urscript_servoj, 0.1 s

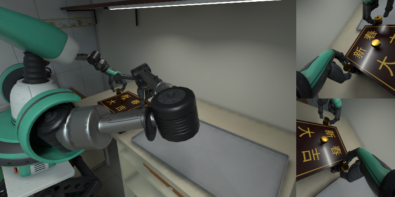R joints 124 56 -103 125 84 -56 35, 464 -79 123, -1 -1 -100, 78 63 -1, 31, tips 15 24 124, 24 70 125, 6 70 125, -10 41 64, -22 40 57. L joints 131 69 -112 127 84 -56 32, 475 163 121, 0 -1 -100, -87 49 0, 31, tips 15 -24 124, 24 -70 125, 6 -70 125, -10 -40 65, -22 -40 58. Torso joints 188. Base. Camera -15 -643 529, 60 66 -46, 73 -68 -3
servoj([2.1627, 0.9734, -1.8041, 2.1828, 1.4576, -0.9827, 0.6080]) # right
rq_move(173) # right
set_thumb([0.015, 0.024, 0.124]) # right
set_index([0.024, 0.070, 0.125]) # right
set_middle([0.006, 0.070, 0.125]) # right
set_ring([-0.010, 0.041, 0.064]) # right
set_little([-0.022, 0.040, 0.057]) # right
servoj([2.2875, 1.2034, -1.9519, 2.2137, 1.4625, -0.9774, 0.5606]) # left
rq_move(172) # left
set_thumb([0.015, -0.024, 0.124]) # left
set_index([0.024, -0.070, 0.125]) # left
set_middle([0.006, -0.070, 0.125]) # left
set_ring([-0.010, -0.040, 0.065]) # left
set_little([-0.022, -0.040, 0.058]) # left
set_torso([0.188])
set_base([0.000, 0.000, 0.0000])

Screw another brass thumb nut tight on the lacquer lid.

servoj([2.0651, 0.9896, -1.7313, 2.0521, 1.7951, -0.9356, -0.0543]) # right
rq_move(174) # right
set_thumb([0.015, 0.023, 0.124]) # right
set_middle([0.006, 0.069, 0.125]) # right
set_ring([-0.010, 0.041, 0.065]) # right
set_little([-0.021, 0.040, 0.058]) # right
servoj([2.3398, 1.1073, -1.9882, 2.2811, 1.2464, -1.1718, 1.1488]) # left
rq_move(173) # left
set_ring([-0.010, -0.040, 0.066]) # left
set_base([0.000, 0.000, -0.0001])
